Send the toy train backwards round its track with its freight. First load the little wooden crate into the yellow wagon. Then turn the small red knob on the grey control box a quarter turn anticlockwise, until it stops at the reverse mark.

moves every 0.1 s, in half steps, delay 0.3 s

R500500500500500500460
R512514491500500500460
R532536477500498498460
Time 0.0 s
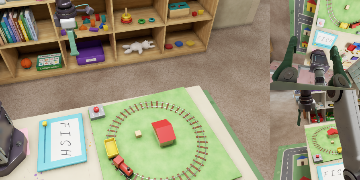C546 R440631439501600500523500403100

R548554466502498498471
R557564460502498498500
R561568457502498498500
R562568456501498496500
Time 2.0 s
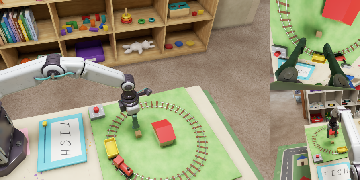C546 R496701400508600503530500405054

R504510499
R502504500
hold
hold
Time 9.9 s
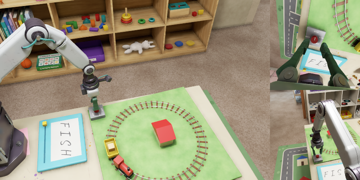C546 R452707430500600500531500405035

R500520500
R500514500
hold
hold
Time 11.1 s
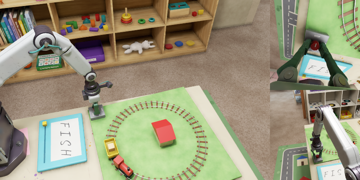C546 R452717430500600500530500405025

R500500500500454500500
R500500500500426500500
R500500500500406500500
R500500500500396502500
R500500500500392502500
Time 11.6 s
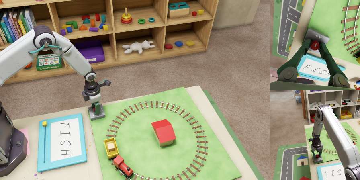C546 R452717430500600500552500414025

R500500500502398500500
R500500500502408500500
R500500500500426500500
R500500500500446500500
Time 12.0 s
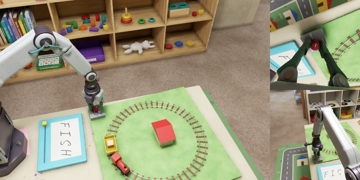C546 R452717430500600500597500476025

R500500500500466500500
R500500500500480500500
R500500500500488500500
hold
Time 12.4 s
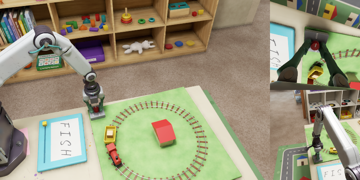C546 R452717430500600500597500526025

hold
hold
R500500500500500500539
hold
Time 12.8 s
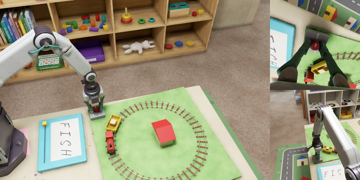C546 R452717430500600500595500533025

hold
hold
hold
hold
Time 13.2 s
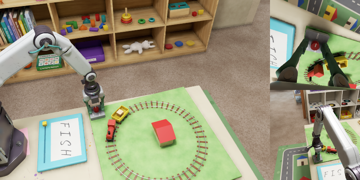C546 R452717430500600500595500532050

R500492500
R498460498
R491426496
R482406491
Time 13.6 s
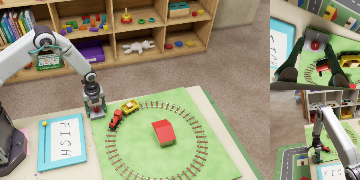C546 R452717430500600500595500533064

R473406487
R472424485
R477450488
R489476494
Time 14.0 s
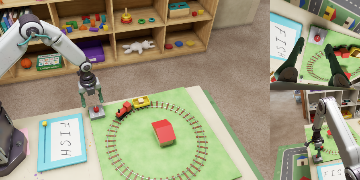C546 R449700429501600500595499533064

hold
R500500500
hold
hold
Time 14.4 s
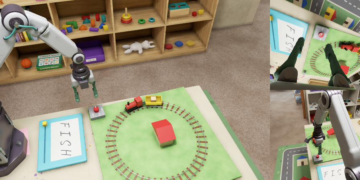C546 R445690427500600500595500533064

hold
hold
hold
hold
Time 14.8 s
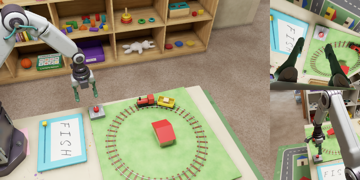C546 R445691427500600500595500533064

hold
hold
hold
hold
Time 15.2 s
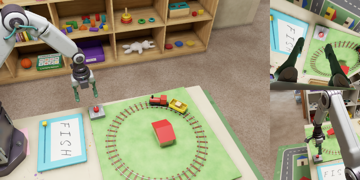C546 R445691427500600500595500533064

hold
hold
hold
hold
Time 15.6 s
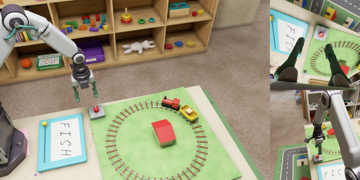C546 R445691427500600500595500533064

hold
hold
hold
hold
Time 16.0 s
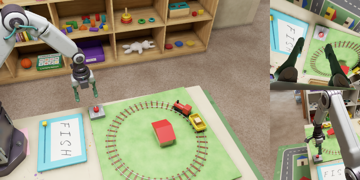C546 R445691427500600500595500533064

hold
hold
hold
hold
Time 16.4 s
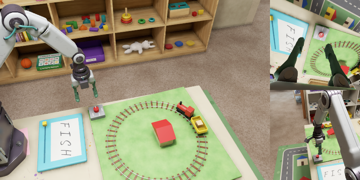C546 R445691427500600500595500533064

done
